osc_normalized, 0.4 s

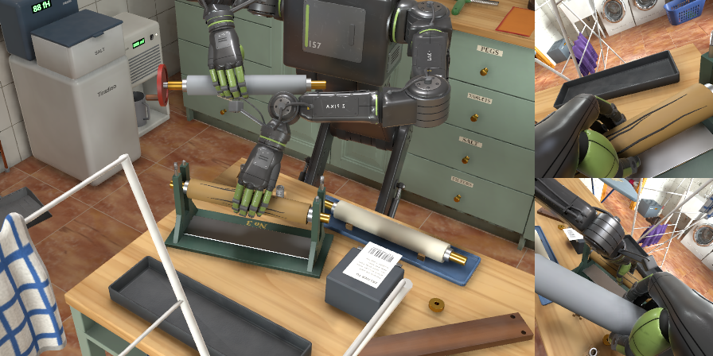R 386 -104 277, -11 22 -97, 89 45 0, 30, tips 15 25 124, 20 71 125, 4 69 125, -13 67 122, -27 72 109. L 576 -4 115, 5 -23 -97, -99 -17 -1, 33, tips 15 -23 124, 21 -71 125, 4 -70 125, -13 -71 122, -28 -73 109. Base. Camera 1567 558 1011, -72 -37 -59, -45 89 0

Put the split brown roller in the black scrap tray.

[0.000, 0.000, 0.000, 0.000, 0.000, 0.000, 0.69, 0.000, 0.000, 0.000, 0.000, 0.000, 0.000, 0.003, 0.001, 0.006, -0.002, -0.003, -0.006, 0.000, 0.000, 0.000, -0.002, 0.000, 0.341, 0.006, 0.005, 0.005, 0.63, 0.000, 0.000, 0.000, -0.002, 0.008, 0.000, 0.000, 0.000, 0.000, 0.000, 0.000, 0.000, 0.008, 0.000, 0.002, 0.000, 0.000, 0.000]
